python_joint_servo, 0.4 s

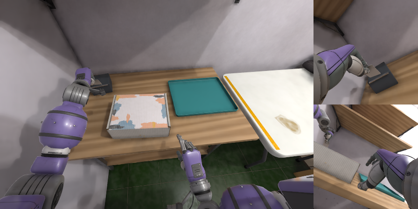R joints 30 49 -91 115 -90 -86 120, 314 -128 836, 84 11 -54, 54 -4 84, 44, tips 15 6 124, 15 87 125, 6 43 75, -10 40 66. L joints 47 18 -15 87 -12 -38 35, 683 241 920, 60 9 -80, -79 -12 -60, 0, tips 15 -40 124, 17 -50 125, 6 -45 63, -10 -42 56. Torso joints 455. Base. Head -9 52. Camera 150 -11 1334, 61 -9 -78, -15 -99 0
right.servo_j([0.516, 0.863, -1.581, 2.007, -1.569, -1.506, 2.098])
right.gripper.move(0.044)
right.move_thumb(0.015, 0.006, 0.124)
right.move_index(0.015, 0.087, 0.125)
right.move_middle(0.006, 0.043, 0.075)
right.move_ring(-0.010, 0.040, 0.066)
left.servo_j([0.820, 0.314, -0.253, 1.522, -0.208, -0.671, 0.609])
left.gripper.move(0.000)
left.move_thumb(0.015, -0.040, 0.124)
left.move_index(0.017, -0.050, 0.125)
left.move_middle(0.006, -0.045, 0.063)
left.move_ring(-0.010, -0.042, 0.056)
torso.move(0.455)
base.move(0.000, 0.000, 0.000)
head.move(-0.151, 0.901)

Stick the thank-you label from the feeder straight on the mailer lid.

right.servo_j([0.517, 0.865, -1.581, 2.011, -1.570, -1.506, 2.095])
right.move_thumb(0.015, 0.007, 0.124)
right.move_index(0.015, 0.088, 0.125)
left.servo_j([0.754, 0.296, -0.276, 1.697, -0.237, -0.775, 0.618])
left.move_thumb(0.016, -0.050, 0.121)
left.move_index(0.018, -0.039, 0.121)
left.move_ring(-0.010, -0.043, 0.056)
head.move(-0.149, 0.901)
